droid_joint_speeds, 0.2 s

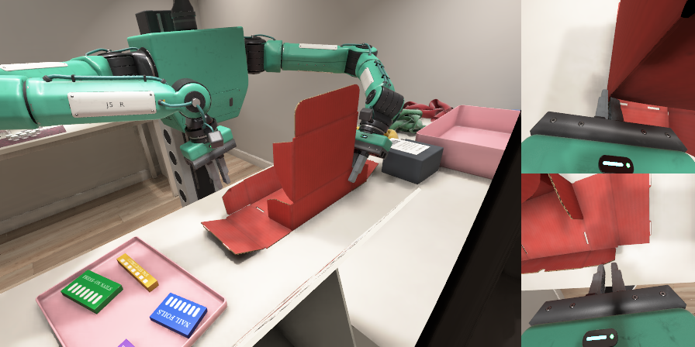R joints 97 55 -103 130 89 -72 77, 436 -183 878, 2 17 -99, -4 -99 -17, 13. L joints 81 42 -95 93 111 -54 -51, 612 99 830, -3 -60 -80, -100 4 1, 3. Torso joints 553. Base. Camera 940 -463 1184, -69 55 -46, 66 75 -9

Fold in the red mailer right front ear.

[-0.21, -0.06, -0.17, 0.15, -0.45, 0.00, 0.28, 0.89, 0.00, 0.00, 0.00, 0.00, 0.00, 0.00, 0.00, 1.00, -0.002, 0.000, 0.000, 0.00]
